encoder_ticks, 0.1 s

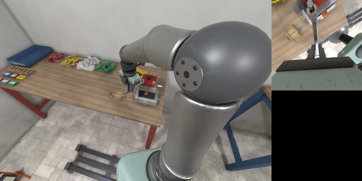R joints -8 5 7 116 0 59 -111, 427 97 221, 0 0 -100, -82 -58 0, 12. Torso joints 471. Head -10 48. Camera 10 137 680, 65 -11 -75, -17 -99 0
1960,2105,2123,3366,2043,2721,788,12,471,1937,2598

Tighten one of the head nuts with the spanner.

1964,2110,2120,3360,2042,2721,780,0,471,1935,2598
